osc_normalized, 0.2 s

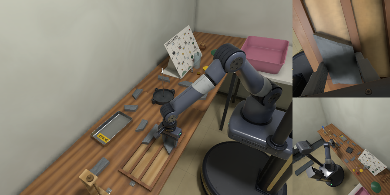R 393 405 36, -1 -1 -100, 100 1 -1, 52. Base. Camera 97 928 866, 48 -60 -64, -82 -56 -10

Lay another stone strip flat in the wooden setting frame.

[0.002, 0.000, -0.010, -0.002, -0.012, 0.000, -0.13, 0.000, 0.000, 0.000]
